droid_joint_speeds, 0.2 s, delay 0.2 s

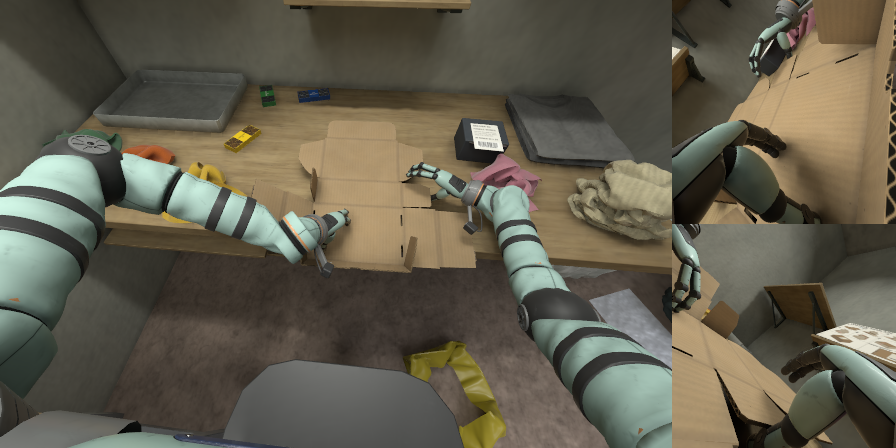R joints 43 17 6 43 124 -77 -76, 622 -154 845, 36 65 -67, 33 59 74, 71, tips 13 -2 104, 18 81 105, 3 81 105. L joints 79 42 -104 109 26 -61 106, 472 51 815, 22 2 -98, -81 56 -17, 74, tips 12 4 104, 18 -82 105, 3 -83 105. Torso joints 259. Base. Head 6 49. Camera 121 7 1374, 56 7 -82, 10 -100 -1

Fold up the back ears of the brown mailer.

[-0.02, -0.02, -0.33, 0.59, -0.49, 0.40, 0.59, 0.13, 0.000, 0.000, 0.000, 0.000, 0.000, 0.000, 0.000, 0.000, 0.000, 0.39, -0.10, -0.27, -0.31, 0.90, 0.75, -0.60, 0.07, 0.005, -0.003, 0.001, 0.000, 0.000, 0.000, 0.000, 0.000, 0.000, -0.002, 0.000, 0.000, 0.00, 0.00, 0.00]
